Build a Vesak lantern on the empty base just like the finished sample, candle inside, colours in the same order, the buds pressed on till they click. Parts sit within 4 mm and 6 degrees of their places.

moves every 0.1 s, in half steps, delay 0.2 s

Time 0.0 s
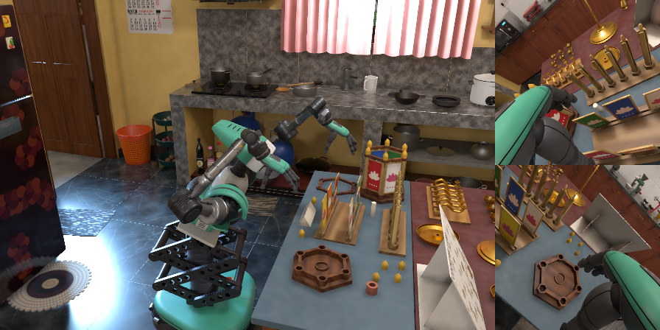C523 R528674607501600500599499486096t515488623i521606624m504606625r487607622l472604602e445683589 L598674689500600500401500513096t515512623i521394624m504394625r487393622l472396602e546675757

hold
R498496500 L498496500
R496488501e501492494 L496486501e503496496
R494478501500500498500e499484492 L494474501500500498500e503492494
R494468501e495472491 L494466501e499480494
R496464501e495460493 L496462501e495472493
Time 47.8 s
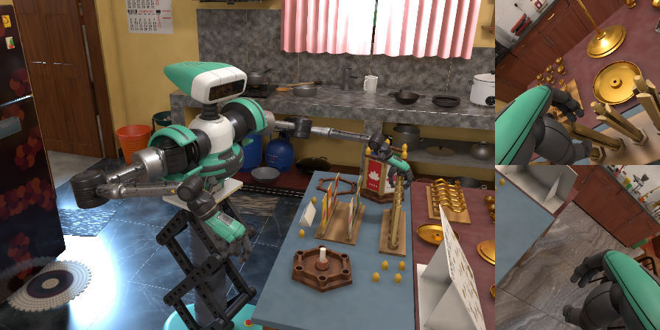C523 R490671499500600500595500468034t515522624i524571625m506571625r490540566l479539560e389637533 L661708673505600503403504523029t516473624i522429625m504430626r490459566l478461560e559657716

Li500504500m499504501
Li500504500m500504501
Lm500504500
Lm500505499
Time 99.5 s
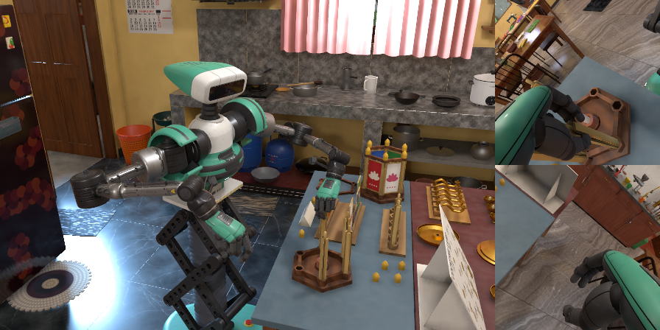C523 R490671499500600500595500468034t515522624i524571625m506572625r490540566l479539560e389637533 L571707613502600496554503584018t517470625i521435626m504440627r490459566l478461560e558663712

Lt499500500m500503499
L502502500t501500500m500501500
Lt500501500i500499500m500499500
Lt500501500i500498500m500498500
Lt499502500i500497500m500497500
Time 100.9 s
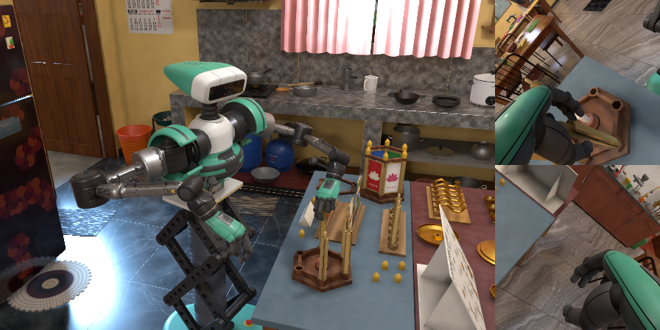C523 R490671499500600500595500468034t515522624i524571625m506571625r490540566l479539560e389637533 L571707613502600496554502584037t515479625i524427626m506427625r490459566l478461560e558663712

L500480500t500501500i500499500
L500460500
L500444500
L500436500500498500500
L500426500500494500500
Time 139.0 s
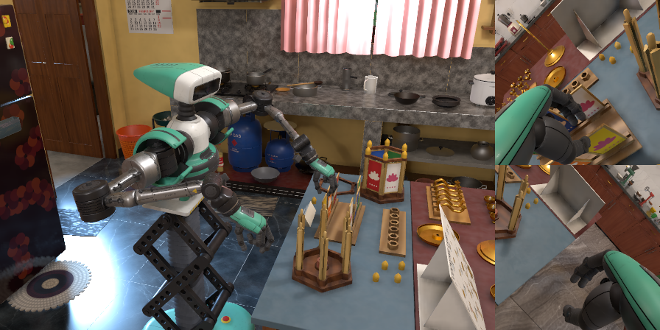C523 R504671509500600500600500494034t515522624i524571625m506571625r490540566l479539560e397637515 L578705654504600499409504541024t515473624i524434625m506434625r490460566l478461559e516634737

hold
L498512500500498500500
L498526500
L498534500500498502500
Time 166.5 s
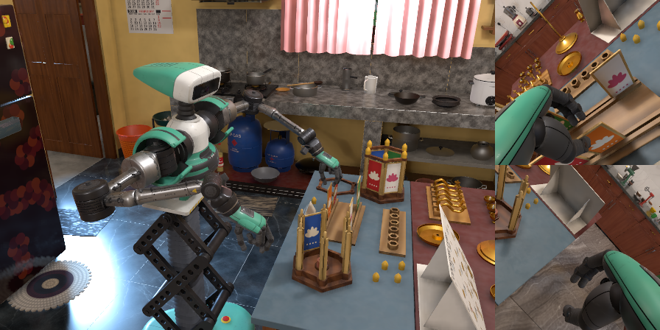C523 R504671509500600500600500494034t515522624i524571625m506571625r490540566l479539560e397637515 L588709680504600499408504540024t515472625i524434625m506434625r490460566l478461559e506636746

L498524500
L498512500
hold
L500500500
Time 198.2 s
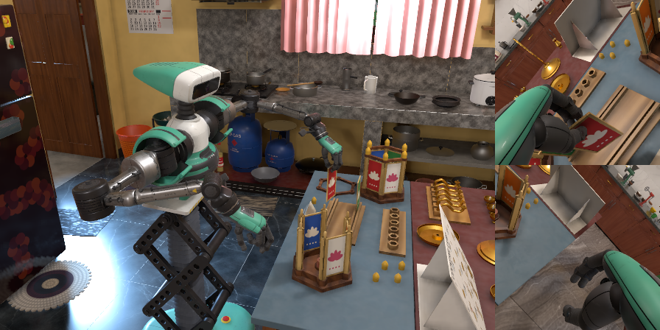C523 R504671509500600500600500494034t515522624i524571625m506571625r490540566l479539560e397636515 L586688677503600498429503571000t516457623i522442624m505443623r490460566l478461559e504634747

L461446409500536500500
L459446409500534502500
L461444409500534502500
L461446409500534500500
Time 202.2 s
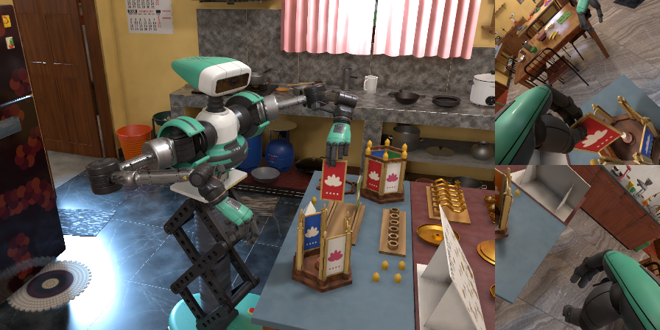C523 R495671519500600500595500469034t515522624i524571625m506571625r490540566l479539560e394636552 L573650601499600497537503593000t516457623i522442624m505443623r490460566l478461559e573618704

L452510442500526498500
L445510437498528498500e493502426
L445510435498530498500e487500423
L448510440500528498500e483502425
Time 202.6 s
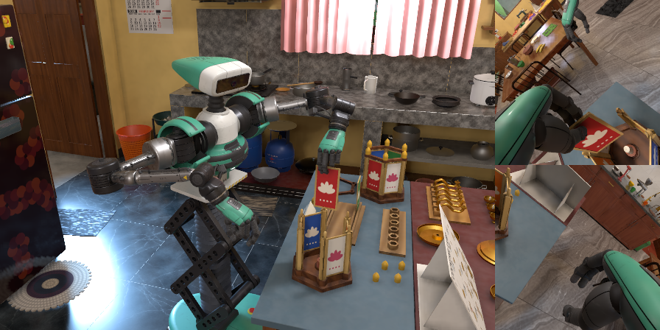C523 R495671519500600500595500469034t515522624i524571625m506571625r490540566l479539560e394636552 L564652589500600497553503585000t516457623i522442624m505443623r490460566l478461559e573619690

L457512449500524500500e483508437
L466512459498518500500e485508449
L479516475498512500500
L489518490
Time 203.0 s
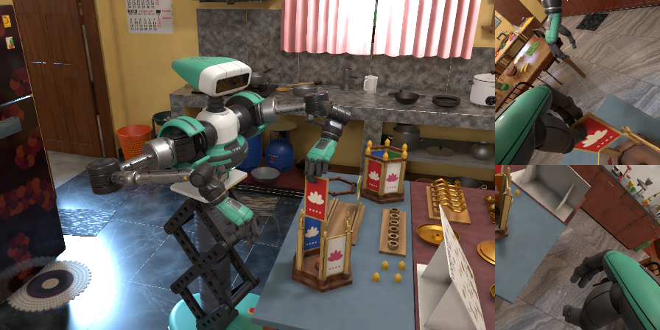C523 R495671519500600500595500469034t515522624i524571625m506571625r490540566l479539560e394636552 L555654577500600497567502574000t516457623i522442624m505443623r490460566l478461559e570620676

L496514497
L500504500
hold
hold
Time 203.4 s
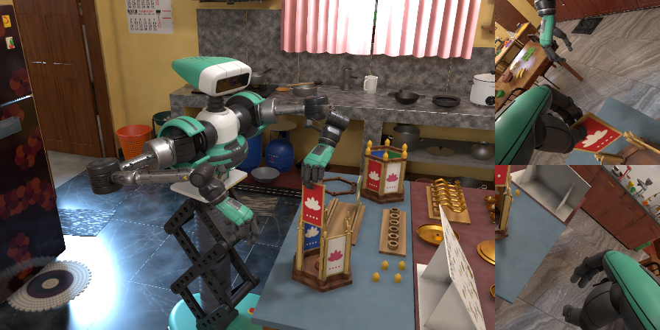C523 R495671519500600500595500469034t515522624i524571625m506571625r490540566l479539560e394636552 L553657576500600497569502573000t516457623i522442624m505443623r490460566l478461559e569622674

L502506498
L506512499
L504518499
L502522500
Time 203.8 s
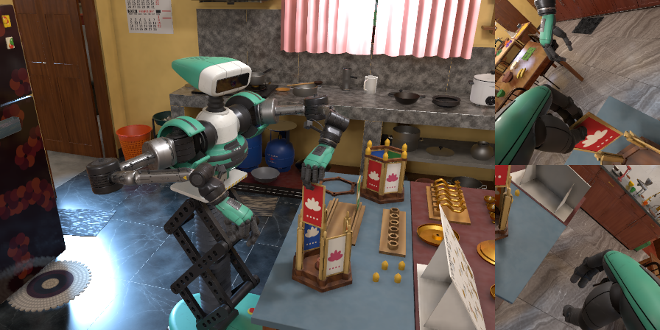C523 R495671519500600500595500469034t515522624i524571625m506571625r490540566l479539560e394636552 L554658575500600497569502573000t516457623i522442624m505443623r490460566l478461559e570622674

L500522500
L500520500
hold
L500504502
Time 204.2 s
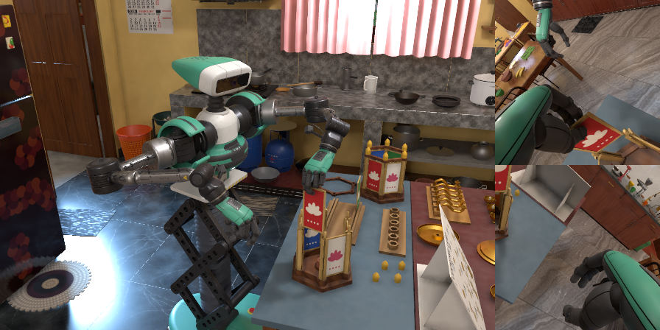C523 R495671519500600500595500469034t515522624i524571625m506571625r490540566l479539560e394636552 L554663575500600497569502573000t516457623i522442624m505443623r490460566l478461559e570625674

hold
hold
L500506500
L500514500500502500500
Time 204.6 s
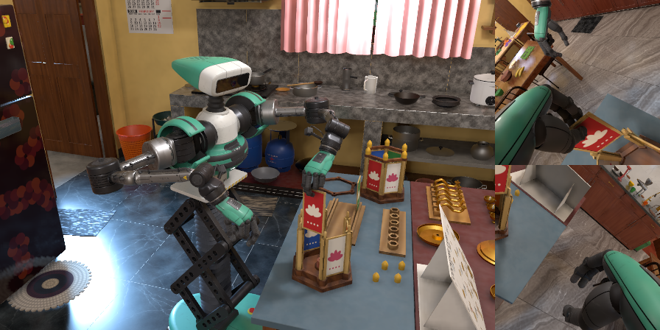C523 R495671519500600500595500469034t515522624i524571625m506571625r490540566l479539560e394636552 L554664575500600497569502573000t516457623i522442624m505443623r490460566l478461559e570625675

L500518500
L500514500
L500508500
hold
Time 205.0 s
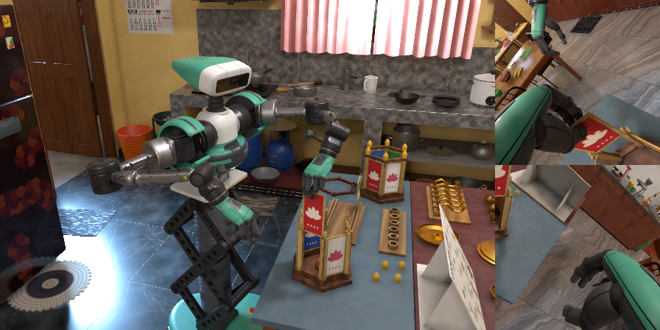C523 R495671519500600500595500469034t515522624i524571625m506571625r490540566l479539560e394636552 L554667575500600497569502572000t516457623i522442624m505443623r490460566l478461559e570627675

hold
hold
L500518500e500500498
L498540500502498500500
L498560500
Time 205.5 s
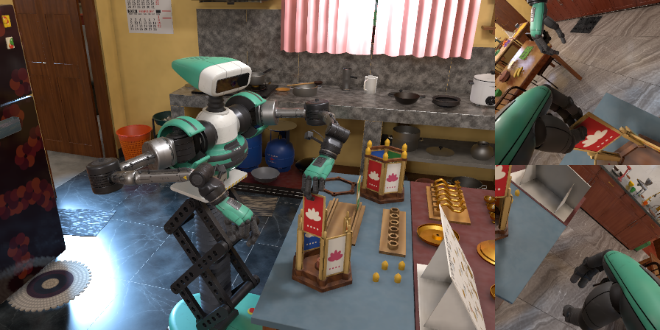C523 R495671519500600500595500469034t515522624i524571625m506571625r490540566l479539560e394636552 L554667575500600497569502572000t516457623i522442624m505443623r490460566l478461559e570627674

L500574500
L500582500
L500586502e502536502
L500586502e500534502
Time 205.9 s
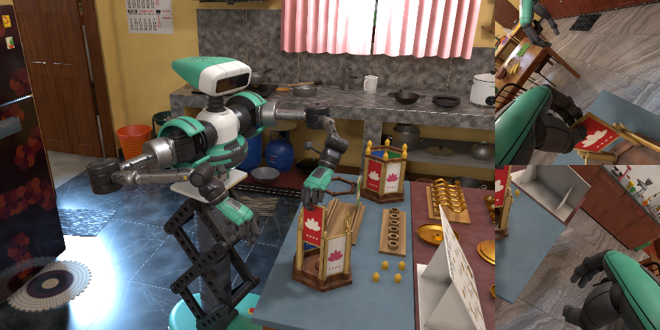C523 R495671519500600500595500469034t515522624i524571625m506571625r490540566l479539560e394636552 L554681575500600498569502573000t516457623i522442624m505443623r490460566l478461559e571634674

L500580500e497536495
L500566500e496530497
L500552500
L500540500
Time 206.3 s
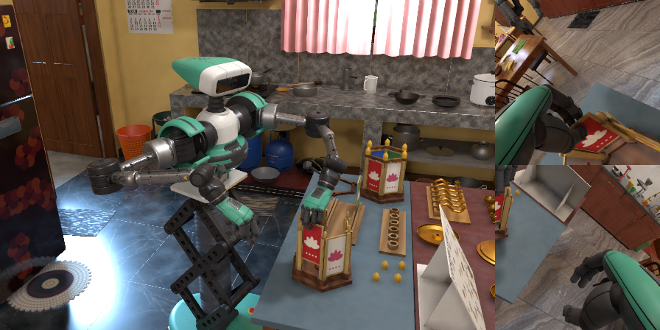C523 R495671519500600500595500469034t515522624i524571625m506571625r490540566l479539560e394636552 L554699575500600498569502573000t516457623i522442624m505443623r490460566l478461559e570641674

L500528500
L500514500
hold
hold
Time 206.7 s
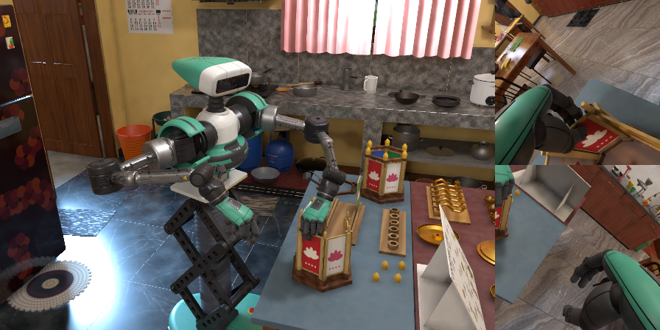C523 R495671519500600500595500469034t515522624i524571625m506571625r490540566l479539560e394636552 L554707575500600498569501573000t516457623i522442624m505443623r490460566l478461559e570644673

Lt500492497i500504498m500503498
L500502500t500497499i500501499m500501499
Lt500501500i500499500m500499500
Lt500502500i500499500m500499500
Lt500502500i500498500m500498500
Lt500502500i500498500m500497500
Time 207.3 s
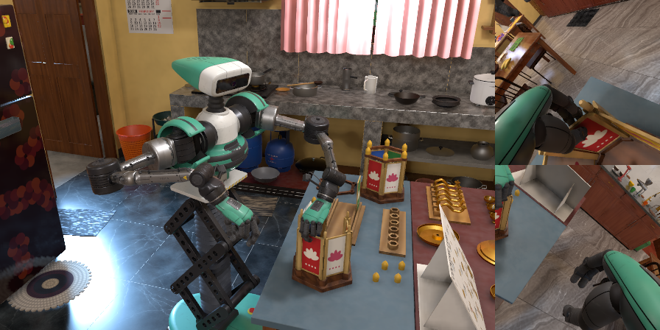C523 R495671519500600500595500469034t515522624i524571625m506572625r490540566l479539560e394636552 L554707575500600498569502573003t516459624i522441624m505442623r490460566l478461559e570644673

Lt500506500i500495501m500495501
Lt499509501i501496501m501495502
Lt499509501m501497502
Li501500500m501499501
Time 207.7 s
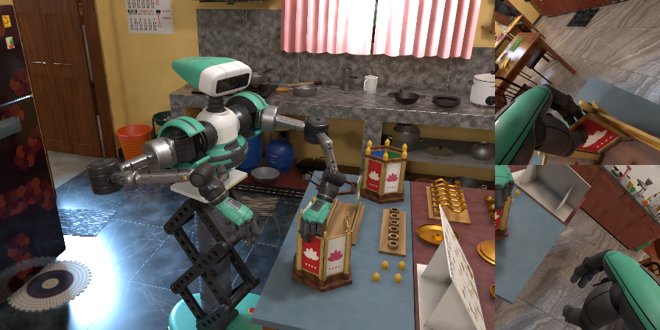C523 R495671519500600500595500469034t515522624i524571625m506571625r490540566l479539560e394636552 L554707575500600498569502573013t516464624i522436625m505437624r490460566l478461559e570645673

hold
Lt500502500
hold
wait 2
L500480502t500502500i500498500m501498500
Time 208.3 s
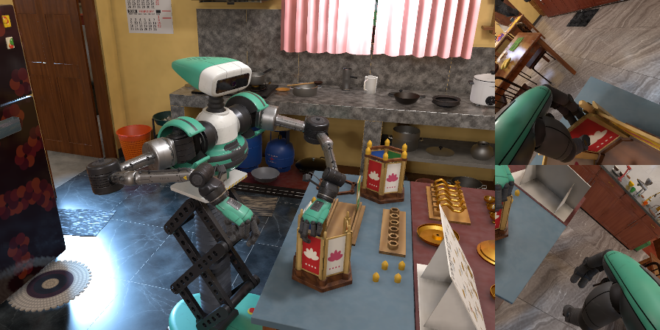C523 R495671519500600500595500469034t515522624i524571625m506571625r490540566l479539560e394636552 L554707575500600498569502573020t515471624i523436625m506436625r490460566l478461559e570645673

L500460502
L500440500500494500500
L500430502500486500500e508456511
L505418507500478500500e511444524
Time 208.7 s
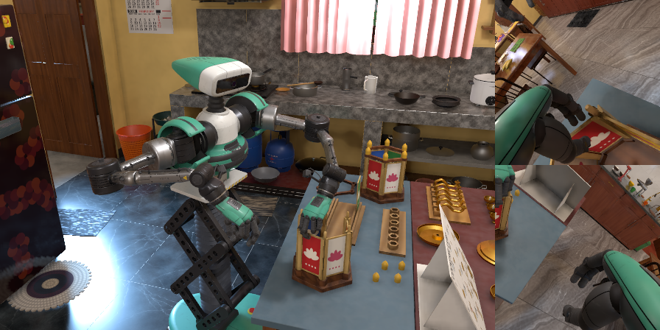C523 R495671519500600500595500469034t515522624i524571625m506571625r490540566l479539560e394636552 L554700575500600498567502574023t515472624i523434625m507434625r490460566l478461559e570641674

L510416518500472500500e513442536
L522436540500466500500e517452563
L535462562500464500500e518464584
L547486578500464500500e514472595
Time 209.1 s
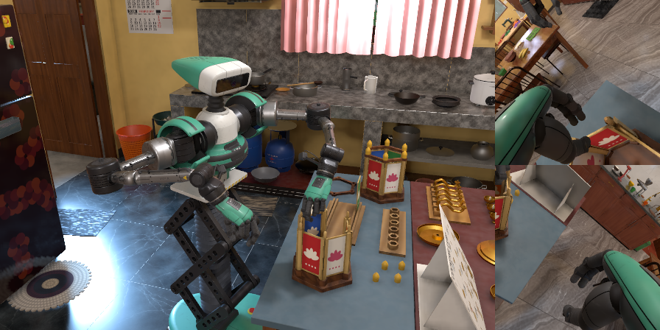C523 R495672519500600500595500469034t515522624i524571625m506571625r490540566l479539560e394636552 L556684579501600498551502586024t515473624i523434625m507434625r490460566l478461559e573630683

L552502587500464500500e508480598
Re500500500 L553510591500464500500
L553512591500464500500
L553516593502462500500e490498598
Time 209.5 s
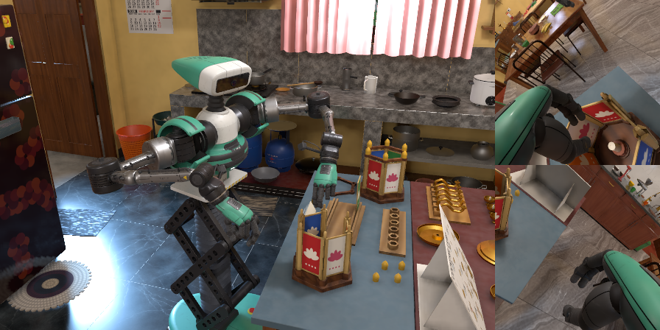C523 R495671519500600500595500469034t515522624i524571625m506572625r490540566l479539560e394635552 L567683597502600497527502596024t515473624i523434625m507434625r490460566l478461559e575625704

L557508591502462500500e479498598
L555514591502464500500e476506592
L555514591500464500500e471510589
L555514593500464500500e465514586
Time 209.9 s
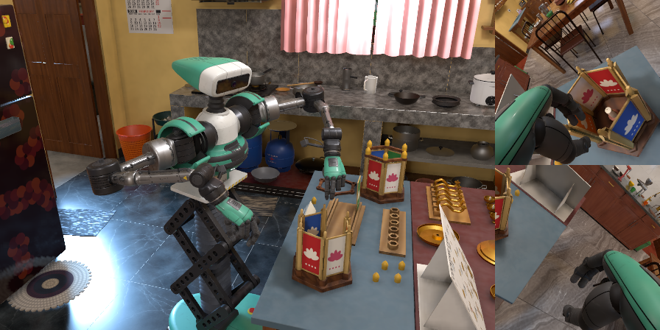C523 R495671519500600500595500469034t515522624i524571625m506572625r490540566l479539560e394636552 L578686617502600498499502600024t515473624i523434625m507434625r490460566l478461559e571626725

L555512593500464500500e460518581
L555512591502464500500
L555512591502464500500
L555514591500464500500
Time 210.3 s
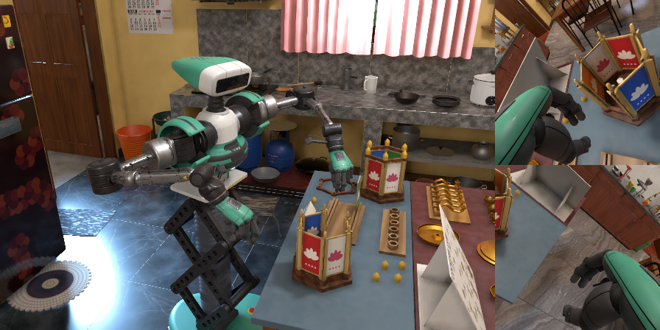C523 R495671519500600500595500469034t515522624i524571625m506572625r490540566l479539560e394636552 L589689637503600497472503596024t515473624i523434625m507434625r490460566l478461559e562630742

L555514593500462500500
L555514593500462500500
L555512591500464500500
L557512591502464500500
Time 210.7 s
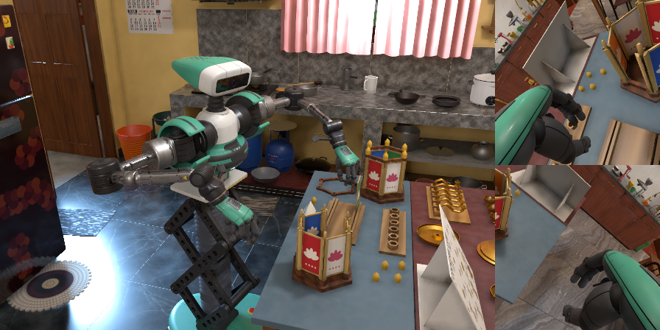C523 R495671519500600500595500469034t515522624i524571625m506572625r490540566l479539560e394636552 L600692657503600498447504585024t515473624i523434625m507434625r490460566l478461559e551635755

L557514591502464500500
L555514591500462500500
L555512591500462500500e465516521
L554512589500464500500
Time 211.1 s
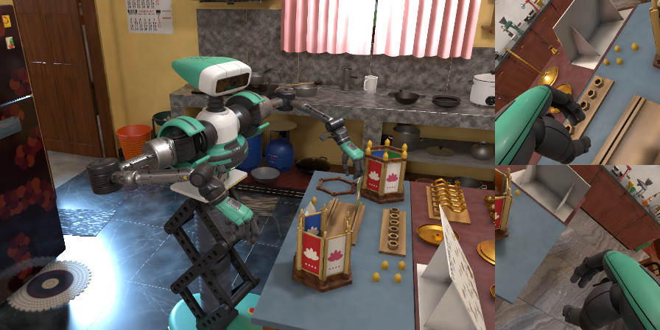C523 R495671519500600500595500469034t515522624i524571625m506571625r490540566l479539560e394636552 L612695677503600498426503567024t515473624i523434625m507434625r490460566l478461559e543637761

L548516582500466500500
L537524562500472498500
L524534540500476498500
L511536520502482500500
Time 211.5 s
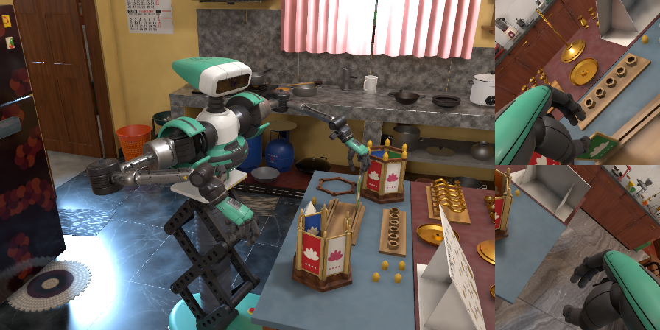C523 R495671519500600500595500469034t515522624i524571625m506571625r490540566l479539560e394637552 L621699694503600498412504548024t515473624i523434625m507434625r490460566l478461559e538639764

L505532507502488500500
L502518500
hold
hold
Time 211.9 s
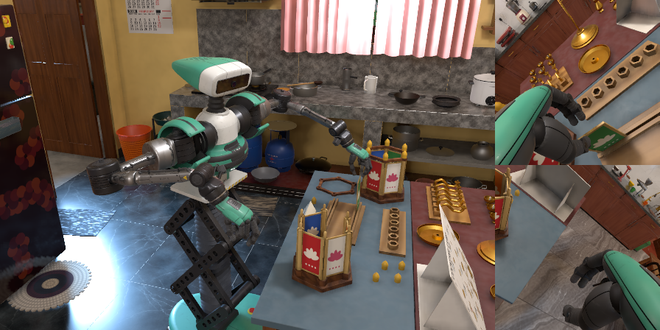C523 R495671519500600500595500469034t515522624i524571625m506571625r490540566l479539560e394637552 L623705697503600500408503539024t515473624i523434625m507434625r490460566l478461559e539639764

hold
L498514498498500500500
L500528498498502500500
L500536498
L500536498
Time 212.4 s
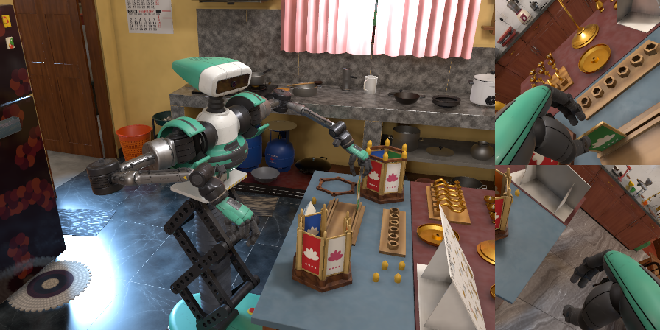C523 R495671519500600500595500469034t515522624i524571625m506571625r490540566l479539560e394637552 L623707697503600499408504539024t515473624i523434625m507434625r490460566l478461559e540639763

L500534500498500500500
L500524500
L500512500
hold
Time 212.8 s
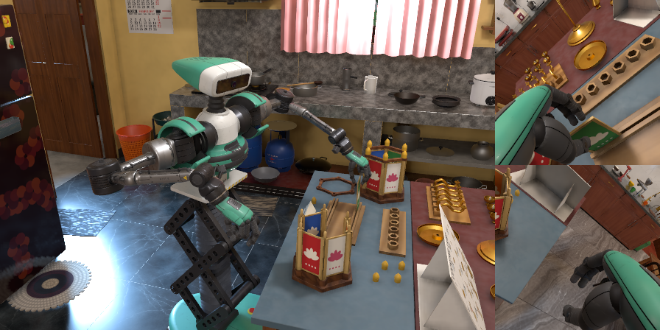C523 R495671519500600500595500469034t515522624i524571625m506571625r490540566l479539560e394637552 L623714696504600498408504540024t515473624i523434625m507434625r490460566l478461559e541639762

hold
hold
Lt500496500i499502500m499503499
hold
Lt500495500i499502500m499503499
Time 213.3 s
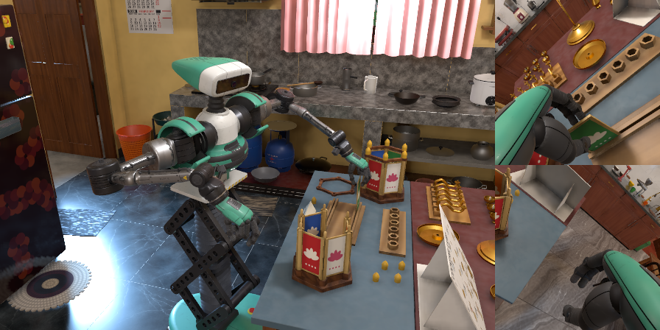C523 R495671519500600500595500469034t515522624i524571625m506571625r490540566l479539560e394637552 L623715696504600498408504540023t515472624i523434625m507435625r490460566l478461559e542639762

Lt500495500i499502500m499503500
Lt500494500m499503500
Lt501494499i500502500m499503500
Lt501493499i500503500m499504499
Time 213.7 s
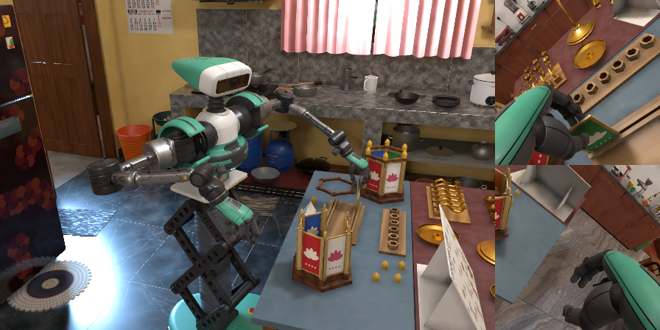C523 R495671519500600500595500469034t515522624i524571625m506571625r490540566l479539560e394637552 L623715696504600498408504540013t515465624i522437625m505439624r490460566l478461559e542639762

Lt501493499m499504499
Lt501494499i500503500m500504499
Lt501495499i500504499m500504499
Lt501493498i499504499m500504498
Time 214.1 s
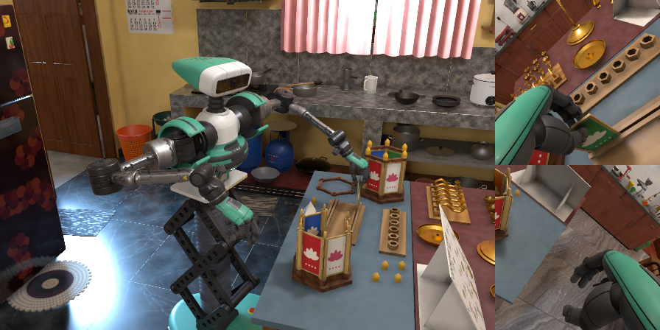C523 R495671519500600500595500469034t515522624i524571625m506571625r490540566l479539560e394637552 L623715696504600498408504540002t517458624i522440625m504442624r490460566l478461559e542639762

Lt500492497i499505498
L500498500t500491496
L502484498502500500500t500490496i500505498
L505470497t500489496
L504466499
L502472500
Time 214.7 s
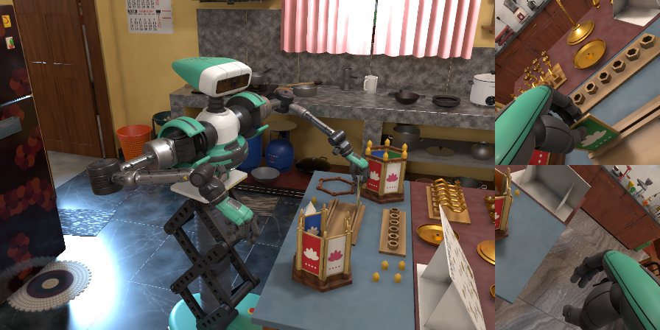C523 R495671519500600500595500469034t515522624i524571625m506571625r490540566l479539560e394637552 L623713696504600499408504540000t516457623i521442624m504443623r490460566l478461559e541639762

L500482500
hold
hold
hold
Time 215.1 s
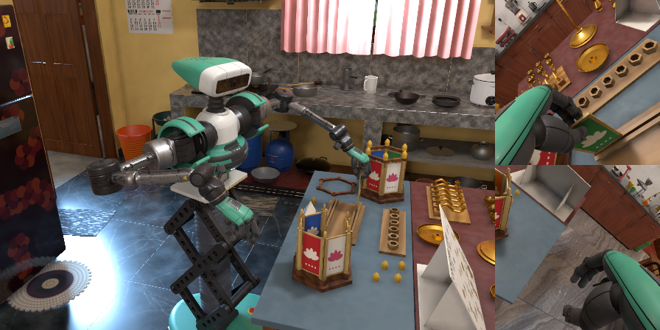C523 R495671519500600500595500469034t515522624i524571625m506571625r490540566l479539560e394637552 L624708696504600499408504540000t516457623i522442624m504443623r490460566l478461559e541638763

hold
hold
L502500500
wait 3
L500480500500506500500
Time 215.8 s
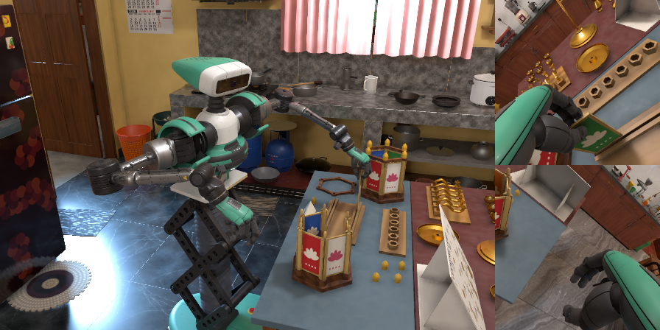C523 R495671519500600500595500469034t515522624i524571625m506571625r490540566l479539560e394637552 L624708696504600499408504540000t516457623i522442624m504443623r490460566l478461559e541638763

L498458500500512500500
L497436495500518500500
Re500500498 L496422489500524500500e491506505
L491410480500530500500
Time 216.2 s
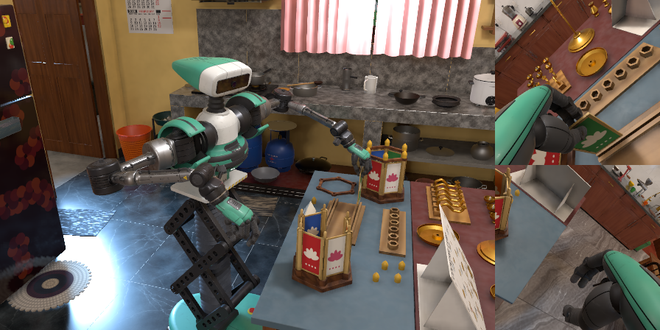C523 R495671519500600500595500469034t515522624i524571625m506571625r490540566l479539560e394637552 L624701696504600499412504547000t516457623i522442624m504443623r490460566l478461559e539638764

L484406469500534500500
L476412456502536500500
L472420445502538502500
L467430436500538502500
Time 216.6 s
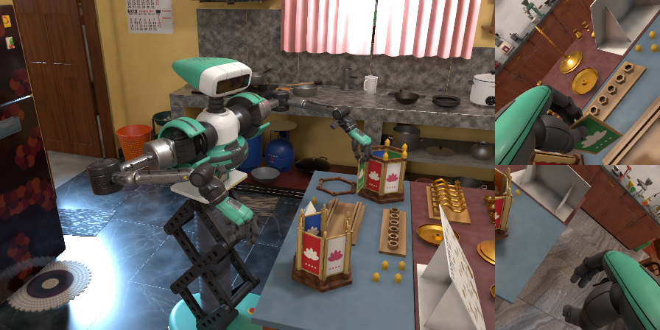C523 R495671519500600500595500469034t515522624i524571625m506572625r490540566l479539560e394637552 L621682689504600498425504566000t516457623i522441624m504443623r490460566l478461559e540638763

L464438430500538500500
L461446423500538500500
L457450421500538502500
L457452419500538502500e540470461
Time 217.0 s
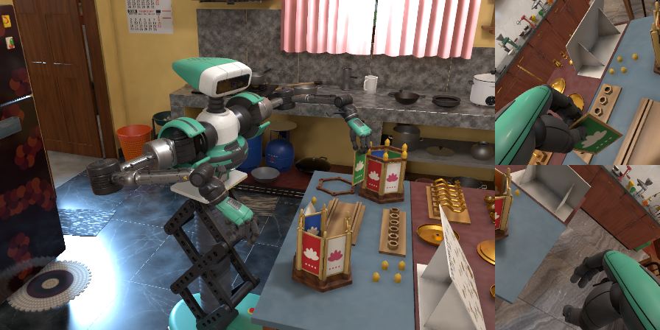C523 R495671519500600500595500469034t515522624i524571625m506571625r490540566l479539560e394637552 L613668675503600498447503585000t516456623i522441624m504443623r490460566l478461559e546635759

L457452419500538502500
Re500494502 L457450419500536500500e539462455
L455456419500536500500e538464451
L457450419500538500500e539462445
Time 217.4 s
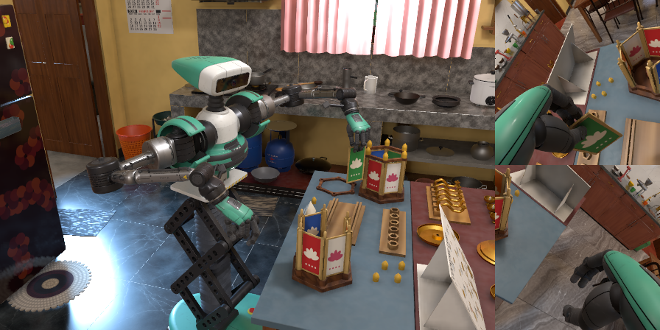C523 R495671519500600500595500469034t515522624i524571625m506571625r490540566l479539560e394636552 L604658657502600498472503596000t516456623i522441624m504443623r490460566l478461559e555628750

L457454419500538502500e537468441
L457450419500538502500e534464436
L457452419500536502500e533466428
L457452419500536500500e530466422
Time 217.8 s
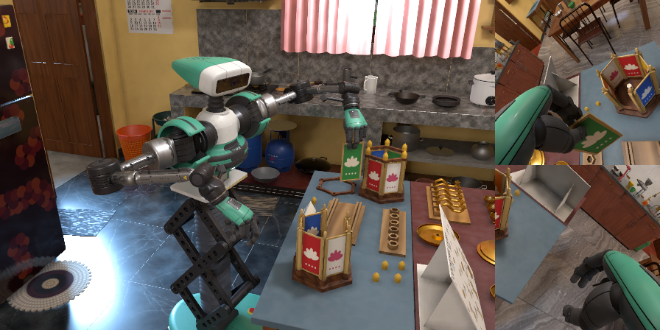C523 R495671519500600500595500469034t515522624i524571625m506572625r490540566l479539560e394637552 L596648639501600498500502600000t516456623i522441624m504443623r490460566l478461559e564620738

L457456421500538500500e524468421
L459466425500538500500e520476420
L462476430498538502500e515482423
L469496437498536502500
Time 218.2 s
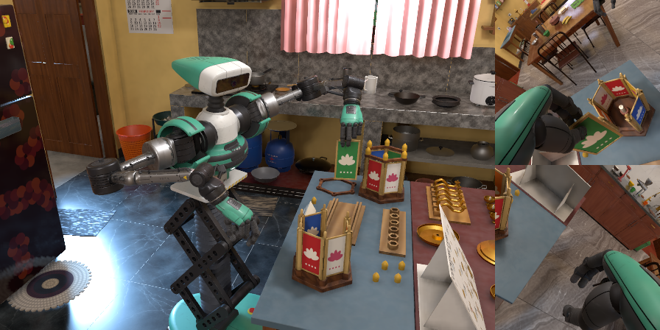C523 R495671519500600500595500469034t515522624i524571625m506571625r490540566l479539560e394637552 L587639623500600498527502596000t516456623i522441624m504443623r490460566l478461559e569614721

L473514448500536500500
L478538458500536500500
L482554469500534500500
L491564480500530502500
